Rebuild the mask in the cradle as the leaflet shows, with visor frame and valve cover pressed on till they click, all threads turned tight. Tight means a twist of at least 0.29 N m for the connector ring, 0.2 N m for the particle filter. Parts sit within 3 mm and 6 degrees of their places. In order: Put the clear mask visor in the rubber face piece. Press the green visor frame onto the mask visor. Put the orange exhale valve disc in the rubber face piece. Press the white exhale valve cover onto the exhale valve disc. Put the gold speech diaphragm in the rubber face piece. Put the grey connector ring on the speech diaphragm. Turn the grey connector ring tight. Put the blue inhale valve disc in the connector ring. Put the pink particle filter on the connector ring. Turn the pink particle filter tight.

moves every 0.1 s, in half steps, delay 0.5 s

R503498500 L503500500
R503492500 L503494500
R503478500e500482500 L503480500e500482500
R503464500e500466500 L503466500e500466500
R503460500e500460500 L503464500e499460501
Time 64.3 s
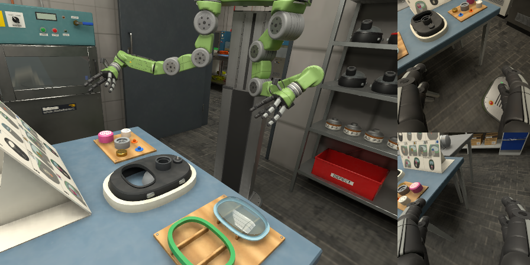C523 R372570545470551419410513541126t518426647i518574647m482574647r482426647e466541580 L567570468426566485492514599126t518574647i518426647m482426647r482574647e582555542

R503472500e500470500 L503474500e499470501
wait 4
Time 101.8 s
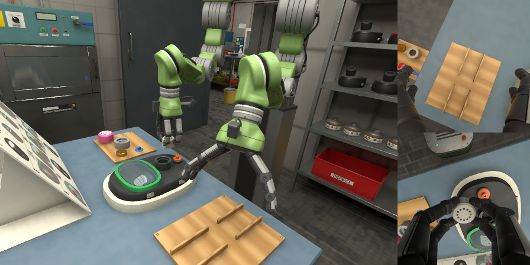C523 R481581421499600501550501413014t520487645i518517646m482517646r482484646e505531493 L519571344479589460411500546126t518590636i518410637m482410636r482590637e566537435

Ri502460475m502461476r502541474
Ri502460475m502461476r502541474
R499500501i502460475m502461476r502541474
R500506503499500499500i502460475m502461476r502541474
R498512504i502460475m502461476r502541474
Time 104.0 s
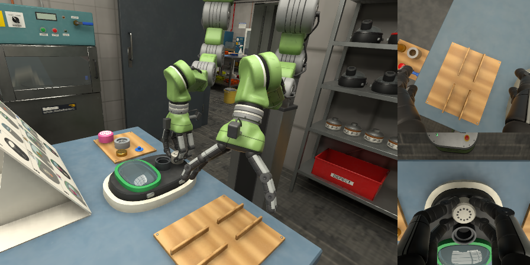C523 R488590414501600498568498427015t520486645i518517646m482517645r482484646e507535490 L519571344479589460411500546126t518590636i518410637m482410636r482590637e566537435

R499520501
R500512503
R500502503
R500494503
R500492503
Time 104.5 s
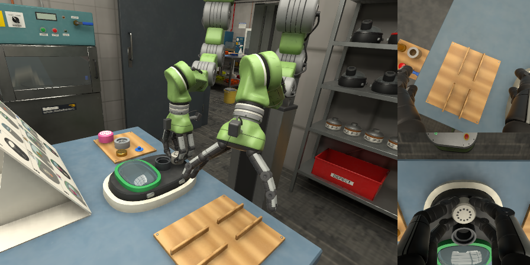C523 R488591414500600497568498427015t520486645i518517646m482517645r482483646e507535489 L519571344479589460411500546126t518590636i518410637m482410636r482590637e566537435

hold
hold
hold
hold
R500500503t498522489i500466482m500467483r500535481
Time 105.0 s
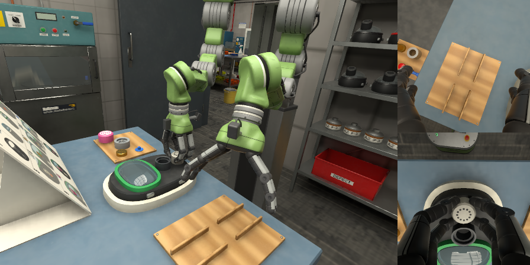C523 R488591414501600499569498427014t521487645i518517646m482517645r482483646e507535490 L519572343479589460411500546126t518590636i518410637m482410636r482590637e566537434

Rt499509497i500486495m500486495r500515495
R500500503t500499500i500500501m500500501r500500501
Ri500501500m500501500r500499500
Rt500499499i500501499m500501499r500499499
R500496503t500499499i500501499m500501499r500499499
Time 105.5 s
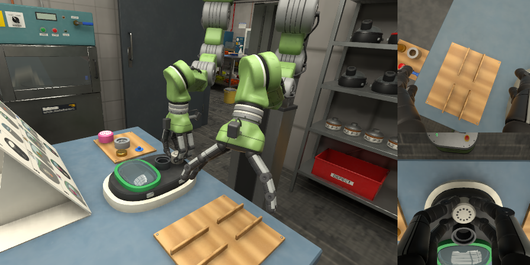C523 R488590414501600499568498427014t521487645i518517646m482517645r482483646e507535490 L519571344479589460411500546126t518590636i518410637m482410636r482590637e566537435

R498476504500498500500t499495500i500504500m500504500r500496500
R490454506500496500500t498489501i500509500m500509500r500491500
R458454519500488500500t498487501i500509500m500509500
R426470534500480500500t498493501i500505500m500505500r500495500
R404484542501472501500i500501500m500501500
R398492542501470501500t499501500i500499500
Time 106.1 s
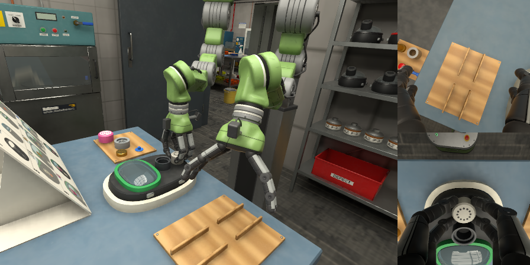C523 R488591414501600498568498427021t521484645i518520646m482520646r482480646e507535490 L519571344479589460411500546126t518590636i518410637m482410636r482590637e566537435

R398496542501466501500
R400498541501464501500
R400502544501464501500
R402506544501464501500
R407518543501466501500
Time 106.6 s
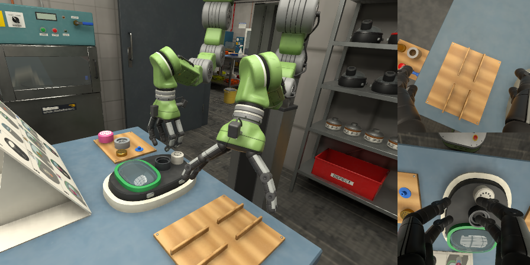C523 R475582420501600498578498437042t519471646i518529647m482529646r482472646e501532492 L519571344479589460411500546126t518590636i518410637m482410636r482590637e566537435

R416530538500468503500
R440542526500472503500
R469542514500476503500
R490526506500486503500
R500508503
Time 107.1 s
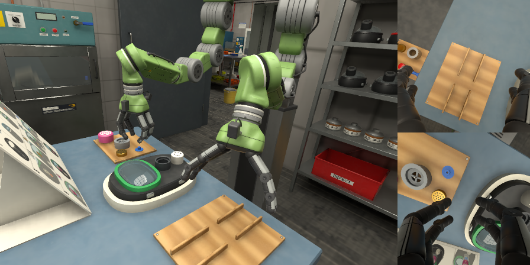C523 R450582429501600499592499462040t518472646i518528647m482528646r482472646e490533494 L519571344479589460411500546126t518590636i518410637m482410636r482590637e566537435

hold
hold
R503518503
R503538503
R503542503
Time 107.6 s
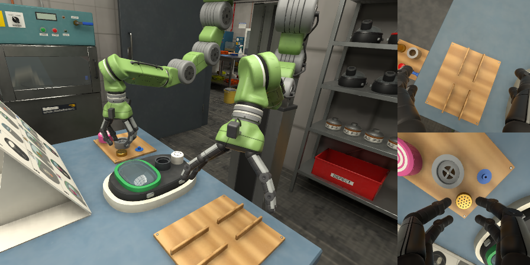C523 R434592436501600500599499487040t518472646i518528647m482528646r482472646e484535495 L518571344479589460411500546126t518590636i518410637m482410636r482590637e566537435

R501532501
R503518503
R503506503
hold
hold
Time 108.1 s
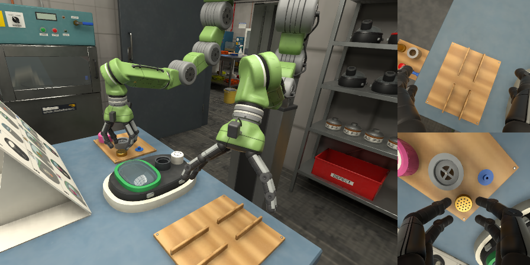C523 R435596436500600500599500487040t518472646i518528647m482528646r482472646e484536495 L519571344479589460411500546126t518590636i518410637m482410636r482590637e566537435

Rt500505500i500495500m500495500r500505500
Rt500510500i500489500m500490500r500511500
Rt500511500i500488500m500489500r500512500
Rt500504500i500496500m500496500r500504500
Rt500504499i500494498m500494499r500506498
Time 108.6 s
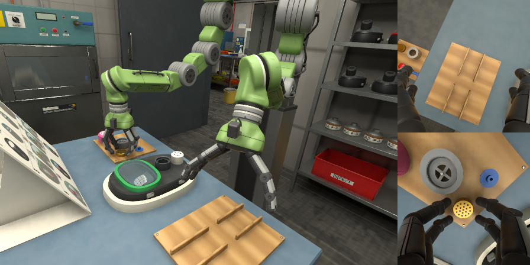C523 R435600436500600500599500487040t518472646i518528647m482528646r482472646e485538495 L519571344479589460411500546126t518590636i518410637m482410636r482590637e566537435

Rt500505498i500492497m500492498r500508497
R501486501m500493498
R501462501t500504499i500494498m500494498r500507498
R506434498500494500500i500493498m500494498r500508498
R516414491500484500500t500504499i500491497m500493497r500510497e502480490
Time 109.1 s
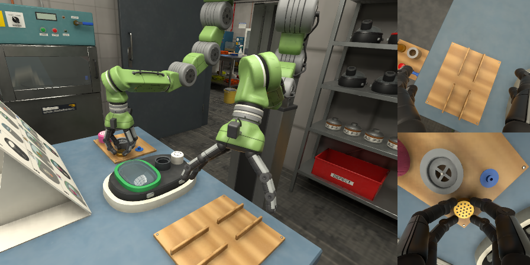C523 R435600436500600500599500487020t518482646i518518647m482519646r482482647e485538495 L519571344479589460411500546126t518590636i518410637m482410636r482590637e566537435

R538416477500474500500i500490497m500492497r500511496e508482482
R563436457500466500500t500505498i500490496m500491496r500512495
R581462444501460499500m500491497
R589480437501454499500
R592492437501450499500
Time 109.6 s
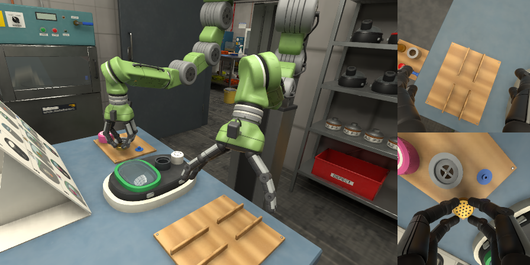C523 R436591435500600500599500490013t518486645i518515645m482514645r482484646e485536495 L518571344479589460411500546126t518590636i518410637m482410636r482590637e566537435

R590498439500450500500
R589500440499452499500
R587504441499454499500
R575508449500458500500
R557514462500464500500
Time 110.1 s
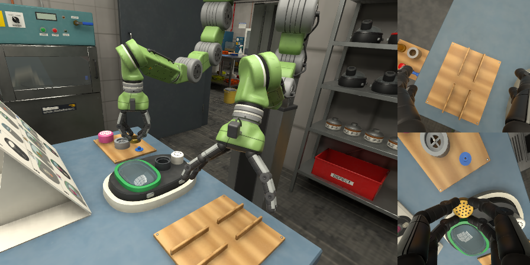C523 R451579424499600500598501520012t519487645i518515646m482514645r482484646e491532489 L519571344479589460411500546126t518590636i518410637m482410636r482590637e566537435

R534514478499474499500
hold
hold
R500498506
hold
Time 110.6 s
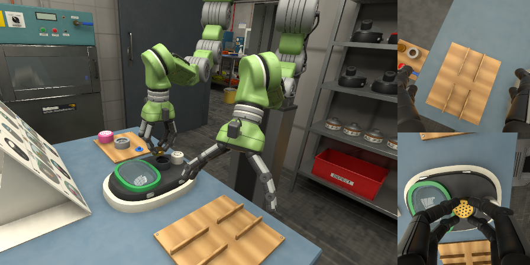C523 R475581407499600501579500561012t519487645i518515646m482514645r482484646e499530479 L519571344479589460411500546126t518590636i518410637m482410636r482590637e566537435

hold
R503504503500500503500
R504508504
R502512506
R500510503
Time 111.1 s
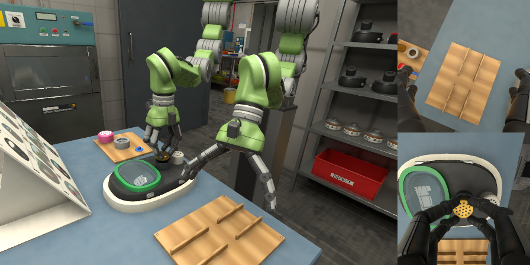C523 R478582405500600500574500568012t519487645i518515646m482514645r482484646e501530478 L518571344479589460411500546126t518590636i518410637m482410636r482590637e566537435

R500510503
R500508503
hold
hold
hold
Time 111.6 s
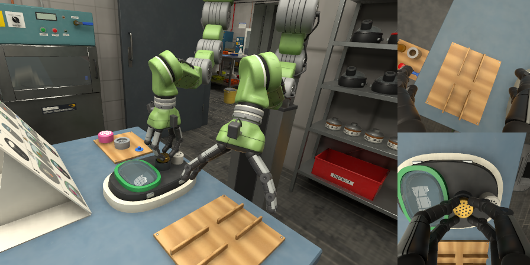C523 R478584405499600500574501568012t519487645i518515646m482514645r482484646e501531478 L519571344479589460411500546126t518590636i518410637m482410636r482590637e566537435

hold
Rr500511495
Rt499498500i500498499m500499499r500503498
Rt499485502i500512501m500514501r500489501
Rt499476502i500523501m500524501r500479501
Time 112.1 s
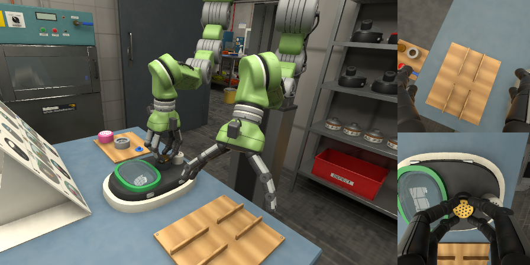C523 R478586405499600500574501568012t519487645i518515646m482514645r482484646e501531478 L519571344479589460411500546126t518590636i518410637m482410636r482590637e566537435

Rt500479501i500522501m500523501r500479501
Rr500486500
hold
hold
R498496504
R494482511
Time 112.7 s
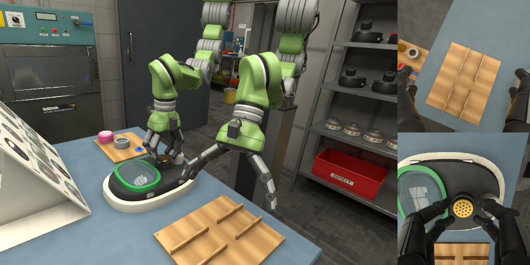C523 R478586405499600500574501568045t518468647i518529647m482529646r482471647e501531478 L519571344479589460411500546126t518590636i518410637m482410636r482590637e566537435

R483466520500502500500
R462466542500504500500
R441478560500506500500
R429490574500506500500
R425494578500508500500
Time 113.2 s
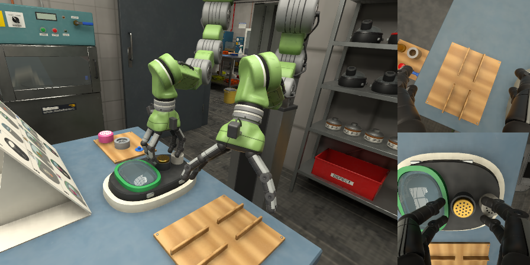C523 R478586405499600500574501568061t518461647i518538647m482538646r482462647e501531478 L519571344479589460411500546126t518590636i518410637m482410636r482590637e566537435

R425498578501508499500
R426498574501508499500
R426498574501510499500
R426500576500510500500e473514532
R426504576501508501500
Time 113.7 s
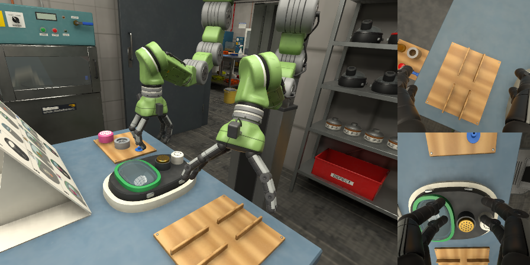C523 R465580418499600499576502564061t518461647i518538647m482539646r482462647e497533486 L519571344479589460411500546126t518590636i518410637m482410636r482590637e566537435

R426508576501508501500
R431518570500508500500
R438534563501508499500
R459540542500506500500
R480538523501506501500
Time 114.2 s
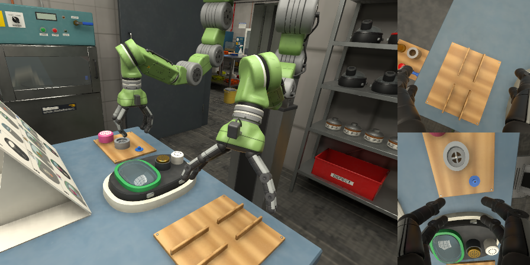C523 R445580438500600499582501558061t518461647i518538647m482539646r482462647e491537497 L519571344479589460411500546126t518590636i518410637m482410636r482590637e566537435

R495526510501504501500
hold
hold
hold
R501518501
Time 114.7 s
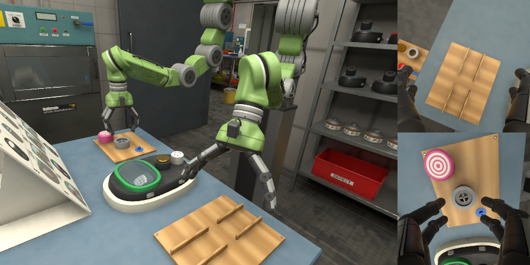C523 R430587452500600499585500552061t518461647i518538647m482539646r482462647e485540504 L518571344479589460411500546126t518590636i518410637m482410636r482590637e566537435

R503538503497500500500
R503542503
R500532503
R500518503
hold
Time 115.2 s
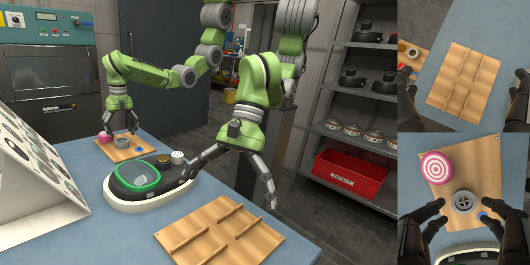C523 R430589453500600500586500551061t518461647i518538647m482539646r482462647e485542504 L519571344479589460411500546126t518590636i518410637m482410636r482590637e566537435

R501498501
hold
hold
hold
Rt500506500i500494500m500494500r500506500
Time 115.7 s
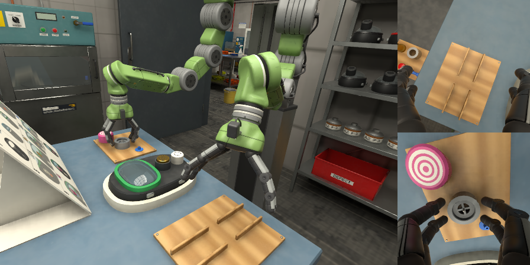C523 R430598453500600499586500551061t518461647i518538647m482539646r482462647e486545505 L518571344479589460411500546126t518590636i518410637m482410636r482590637e566537435

Rt500511500i500489500m500489500r500511500
Rt500512500i500488500m500488500r500512500
Ri500493500m500493500r500507500
Rt500505498i500493498m500494498r500506498
Rt500510497i500485496m500486497r500514496
Rt500514495i500479493m500480494r500519494
Ri500480494m500481495
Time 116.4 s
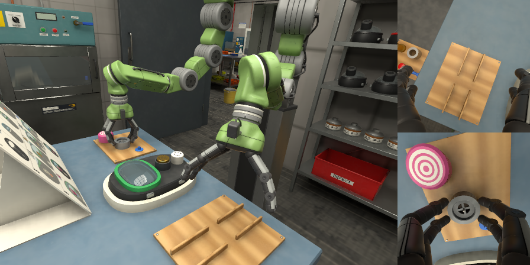C523 R430598453500600499586500551047t518469647i518531647m482532646r482469647e486545505 L518571344479589460411500546126t518590636i518410637m482410636r482590637e566537435

R501484501t500513496
R501458501
R507430496500496500500
R518412487500486500500
R536416468500476500500
R558436445501468499500
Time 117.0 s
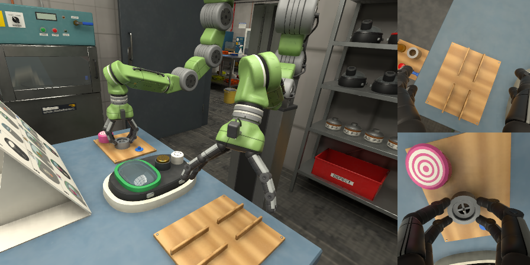C523 R430598453500600499586500551043t519471646i518530646m482529646r482471646e486545505 L518571344479589460411500546126t518590636i518410637m482410636r482590637e566537435

R574464429501462499500
R580482421501458499500
R584492420500454500500
R583496421500452500500
R581498423500452500500
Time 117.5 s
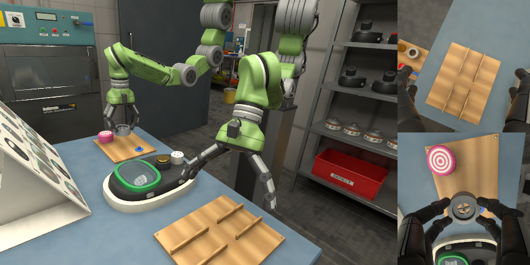C523 R433581449499600499581501559043t519471646i518530646m482529646r482471646e486539503 L518571344479589460411500546126t518590636i518410637m482410636r482590637e566537435

R581498423499452499500
R581500423499454499500
R579502427499458499500
R569506436497462500500
R552512451497466500500
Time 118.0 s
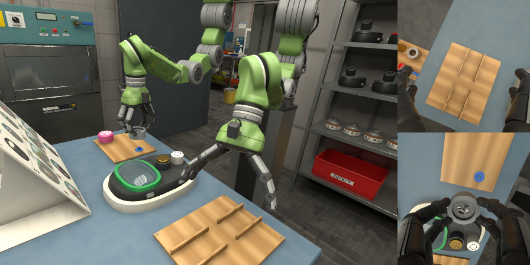C523 R454576429499600500552500585043t519471646i518530646m482529646r482471646e492535492 L519571344479589460411500546126t518590636i518410637m482410636r482590637e566537435

R531512472499476501500
R513506491499488501500
hold
hold
hold
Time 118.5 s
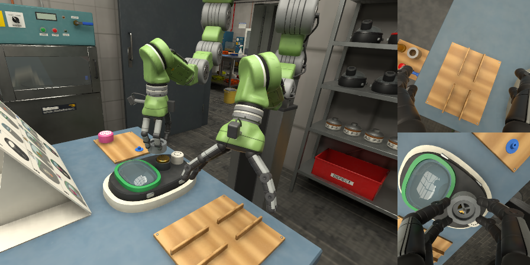C523 R472577410500600501518499598043t519471646i518530646m482529646r482471646e499531480 L519571344479589460411500546126t518590636i518410637m482410636r482590637e566537435

hold
R500508503500500497500
R498516504499500496500
R498516504
R500512506
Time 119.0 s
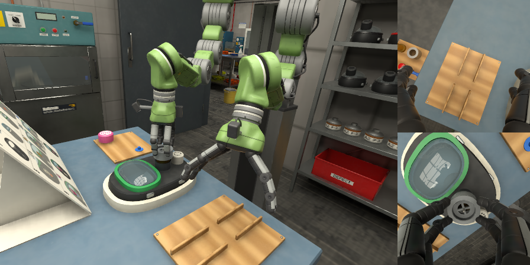C523 R478579405499600500504500600043t519471646i518530646m482529646r482471646e501531477 L519571344479589460411500546126t518590636i518410637m482410636r482590637e566537435

R501510504500500500500
R503510503
R501506501
hold
hold
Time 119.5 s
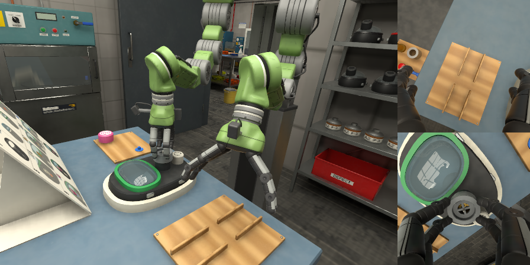C523 R478582405501600500504500600043t519471646i518530646m482529646r482471646e500532478 L519571344479589460411500546126t518590636i518410637m482410636r482590637e566537435

Ri501481495m501482495r501517496
R500502503500508500500
R500502503500548500500
R500502503499590499500t499512497i501480495m501482495r501517496
R500502503499614499500
